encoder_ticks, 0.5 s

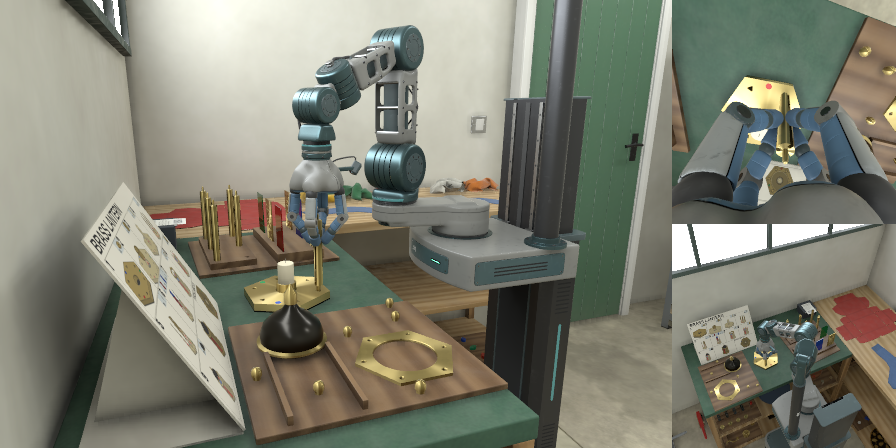R joints 13 -44 -7 129 1 58 -32, 452 95 137, 1 0 -100, 48 88 0, 11, tips 0 -14 156, 16 0 157, 0 16 157, -14 0 157. Torso joints 584. Base. Camera 693 1013 394, -28 -93 -24, -96 30 -1
2197,1552,1965,3520,2058,2703,1687,11,0,-14,156,16,0,157,0,16,157,-14,0,157,584,0,0,2048

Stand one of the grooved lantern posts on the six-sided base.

2196,1552,1981,3535,2057,2672,1687,0,0,3,146,-11,0,139,-2,-12,138,15,0,138,584,0,0,2048
